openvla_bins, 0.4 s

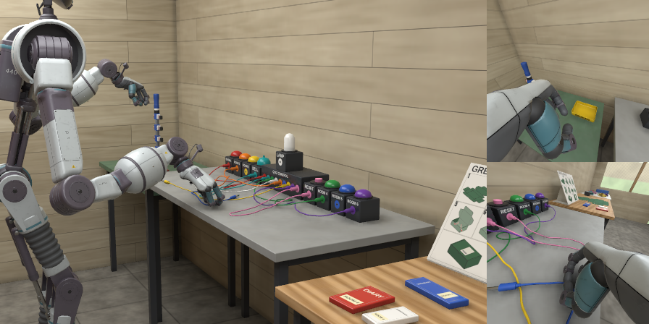R -108 164 2260, 30 87 40, 54 19 -82, 0, tips 27 45 133, 33 61 135, 9 56 78. L -489 -274 3011, 44 90 -2, -38 16 -91, 10, tips 24 -37 133, 26 -80 135, 9 -54 93. Base. Camera 553, -1 -98 -17

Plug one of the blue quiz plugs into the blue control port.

131 107 118 129 120 124 0 128 128 128 128 128 128 128 128 128 128 128 128 128 128 128 21 128 128 128 128 128 128 128 128 128 128 128 128
